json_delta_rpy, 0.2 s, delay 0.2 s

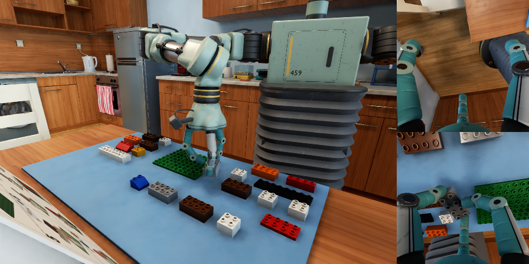R 485 -246 816, 4 -1 -100, -83 -56 -2, 42, tips 0 -39 146, 5 3 136, -35 24 147. L 496 301 1010, 0 0 -100, 0 -100 0, 142, tips 0 82 147, 71 -41 147, -71 -41 147. Base. Camera 945 -98 1050, -90 -32 -31, -34 94 0

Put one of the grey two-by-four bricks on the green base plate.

{"right": {"position": {"x": -11.0, "y": -13.1, "z": -1.4}, "rotation": {"roll": -0.9, "pitch": -0.6, "yaw": 8.0}, "grip": 0.19}}
